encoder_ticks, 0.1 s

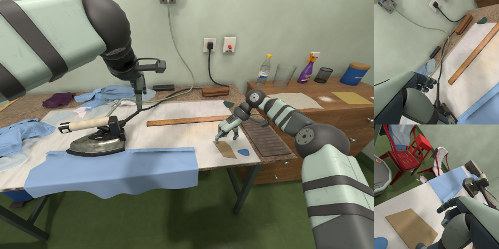R joints 110 24 18 41 -54 -79 -59, 583 -230 906, 0 -1 -100, -14 99 -1, 44, tips 13 1 101, 12 78 102, 5 37 62, -8 34 55. L joints 152 5 50 72 60 -35 -22, 558 73 1137, 0 0 -100, -100 0 0, 81, tips 13 10 103, 18 -89 104, 3 -89 105, -11 -90 102. Torso joints 620. Camera 140 -12 1365, 77 -10 -63, -12 -99 0
3304,2324,2252,2519,1439,1144,1375,44,13,1,101,12,78,102,5,37,62,-8,34,55,3780,2104,2612,2873,2735,1651,1795,81,13,10,103,18,-89,104,3,-89,105,-11,-90,102,620

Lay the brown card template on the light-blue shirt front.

3285,2323,2238,2515,1432,1162,1364,45,13,0,101,12,78,102,5,37,63,-8,34,56,3780,2103,2612,2872,2735,1651,1795,81,13,10,103,18,-89,104,3,-89,105,-11,-90,102,620
